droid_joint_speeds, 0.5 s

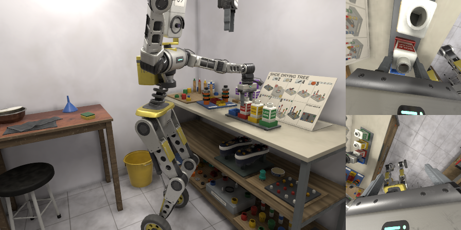R joints 158 28 -135 74 -36 106 -151, 407 -225 1295, 0 0 -100, 0 -100 0, 110. L joints 69 41 -74 96 -106 93 11, 464 189 885, 0 0 -100, -66 -75 0, 52. Torso joints 411. Base. Camera 542 -1181 1231, -36 88 -30, 93 37 -4

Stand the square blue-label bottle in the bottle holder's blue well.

[0.00, 0.00, 0.00, 0.00, 0.00, 0.00, 0.00, 0.00, 0.02, 0.01, 0.02, 0.00, 0.03, 0.02, -0.01, 0.35, 0.000, 0.000, 0.000, 0.000]
